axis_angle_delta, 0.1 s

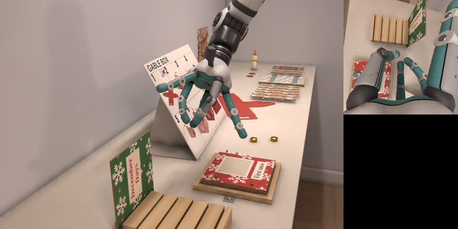R 689 49 978, 21 63 -75, 65 -66 -37, 16, tips 0 -16 147, 111 -36 131, 9 13 147, -10 13 147, -111 -36 131. Camera 519 776 1244, 28 -90 -32, -96 -29 -2

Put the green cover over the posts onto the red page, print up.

position: 2.6 4.5 2.3; rotation: -0.40 -0.44 0.81 13.9; gripper: 1.7; thumb: 0.0 0.0 0.0; index: 0.2 -0.1 -0.3; middle: 0.0 0.0 0.0; ring: 0.0 0.1 0.0; little: -0.2 -0.1 -0.2
